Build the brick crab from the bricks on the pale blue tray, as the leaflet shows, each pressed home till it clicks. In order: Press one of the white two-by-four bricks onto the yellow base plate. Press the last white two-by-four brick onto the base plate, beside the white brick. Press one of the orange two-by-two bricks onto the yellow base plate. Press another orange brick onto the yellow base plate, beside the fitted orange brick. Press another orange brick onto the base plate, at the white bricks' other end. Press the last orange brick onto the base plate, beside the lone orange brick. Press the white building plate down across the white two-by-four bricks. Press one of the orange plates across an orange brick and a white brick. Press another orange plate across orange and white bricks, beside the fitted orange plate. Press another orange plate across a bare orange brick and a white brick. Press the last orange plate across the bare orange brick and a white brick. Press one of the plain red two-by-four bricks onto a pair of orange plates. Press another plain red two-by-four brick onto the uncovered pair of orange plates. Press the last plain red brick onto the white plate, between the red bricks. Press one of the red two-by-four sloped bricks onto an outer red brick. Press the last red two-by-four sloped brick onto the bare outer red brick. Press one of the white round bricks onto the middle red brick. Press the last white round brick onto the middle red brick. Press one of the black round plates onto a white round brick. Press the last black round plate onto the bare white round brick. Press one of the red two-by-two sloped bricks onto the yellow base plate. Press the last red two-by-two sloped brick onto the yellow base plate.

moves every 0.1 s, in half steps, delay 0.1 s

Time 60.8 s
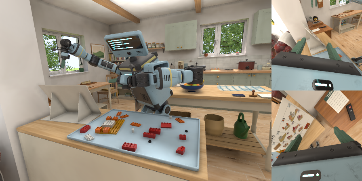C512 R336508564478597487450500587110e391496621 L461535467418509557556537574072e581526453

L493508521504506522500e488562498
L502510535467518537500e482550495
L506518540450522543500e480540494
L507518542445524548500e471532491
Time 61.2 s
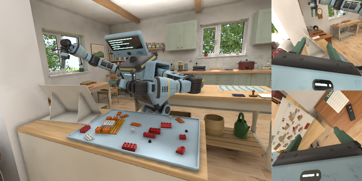C512 R335509564478597487450500587110e391496620 L460537472422496562553549569072e579539453

L504520548446526550500e469530490
L503520549448528551500e463528489
L502520551450528551500e461522488
L504522552452530551500e459516487
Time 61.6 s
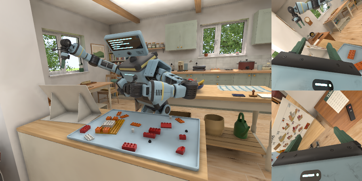C512 R336508564478597487450500587110e391496621 L460541483437498578536588532072e572546451

L504524552453534554500e453514486
L504520552454536557500e448510486
L506514557455540558500e442504485
L508504561457544559500e438500485
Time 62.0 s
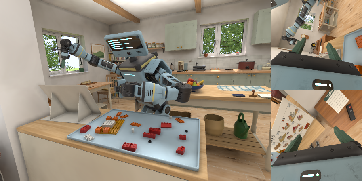C512 R336509564478597487450500587110e391496621 L461546495459507591499600492072e562549448

L511496560460546558500e432496486
L507500551462544554500e434488487
L493512530462536541500e438482489
L480520508463526528500e438474492
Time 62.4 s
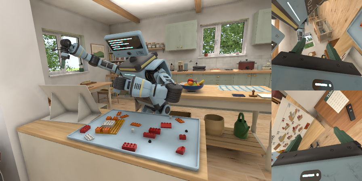C512 R335509564478597487450500587110e391496620 L463546507484524596453584472072e548548445

L470524493465520520500e445468493
L468524487465518515500e448464495
L468522483461516513500e452458497
L468520479461516513500e455454499
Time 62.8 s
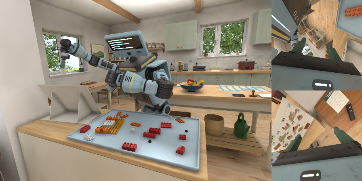C512 R335509564478597487450500587110e391496620 L456551505494548588437566460072e535542443

L470516475462514511500e456452501
L472512471462512507500e460452503
L473510465461510504500e466450504
L476506460462506503500e469452506
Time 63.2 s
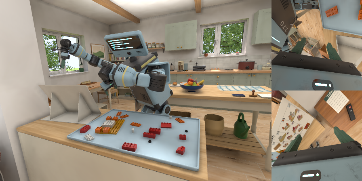C512 R335509564478597487450500587110e391496620 L450554500499570571428548450072e525531443

L478502456463502501500e478452507
L481498456463500501500e482448508
L483494455466500500500e486450509
L484490453467498498500e484456509
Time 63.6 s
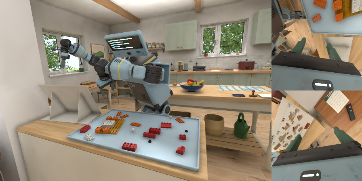C512 R336508564478597487450500587110e391496620 L446555490499587549426533441072e520521445

L487490452469498499500e485462510
L488484455470498500500e492456511
L491484457473496499500e492460511
L492480460475496500500e494466511
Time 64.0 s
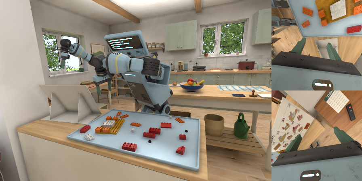C512 R335509564478597488450500587110e391496621 L443552480500596528428520434072e517511447

L493478462476496498500e494468511
L496482466479496498500e494472511
L495482470482496500500e497472510
L498484474484498500500
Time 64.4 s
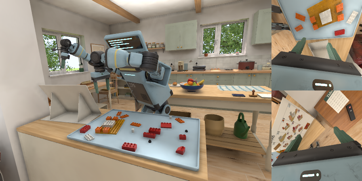C512 R335509564478597487450500587110e391496620 L441548472500599512430509429072e516504450

L499484477487498500500
L499488481489498499500
L499490486491498500500
L500492491493498501500
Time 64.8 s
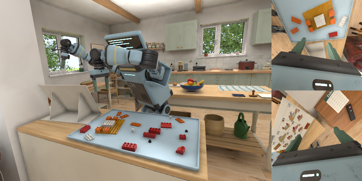C512 R336509564478597487450500587110e391496620 L441545467501600503431502428072e516501451

L500496496
Le501492503
hold
hold
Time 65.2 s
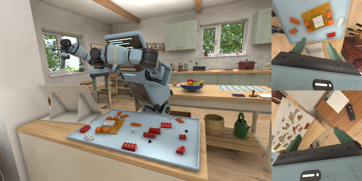C512 R336509564478597487450500587110e391496621 L441544466500600500431500427072e516499451

hold
L498496495500506500500
L496490486500516500500
L491490470500536500500
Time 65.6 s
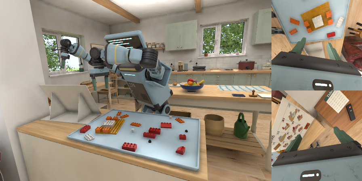C512 R336509564478597487450500587110e391496621 L441543465500600500429500430072e516499451

L483494450500558500500
L478502436501574498500
L475512428501582498500
L474532425500588500500e479522500
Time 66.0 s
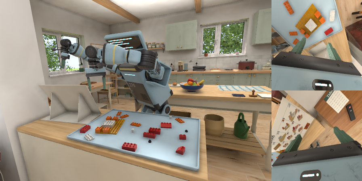C512 R335509564478597487450500587110e391496621 L437544452501600501403501476072e512503451

L475552423499590502500
L477564424499588502500
L475566428500586500500
L475568432500580500500
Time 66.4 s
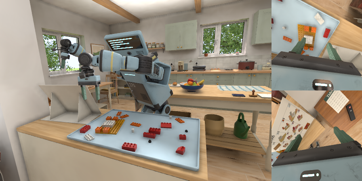C512 R336509564478597487450500587110e391496621 L432554437500600501406500534072e508508451

L477572440499572502500
L483576452499558502500
L491578470499534502500
L496578486497514501500
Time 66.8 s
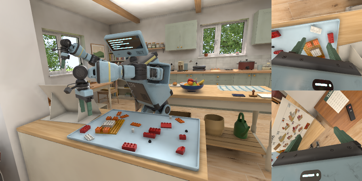C512 R335509564478597487450500587110e391496621 L428570425500600501432499573072e501517453

L498576495
L498574499
L498574499500500500500
L498564499
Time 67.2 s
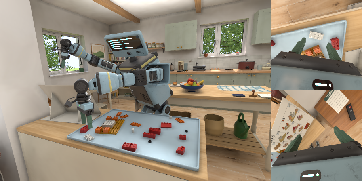C512 R336509564478597487450500587110e391496621 L428587424500600500435500576072e500525452

L500544500
L499522502
L499510502
L500502500
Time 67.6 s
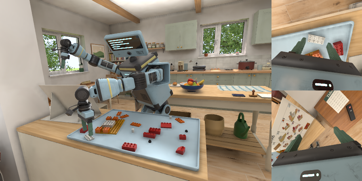C512 R336509564478597487450500587110e391496621 L428595425500600500435500576072e499530453

hold
hold
L500500500
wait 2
L502502501
L502502501502498501500
L504504500
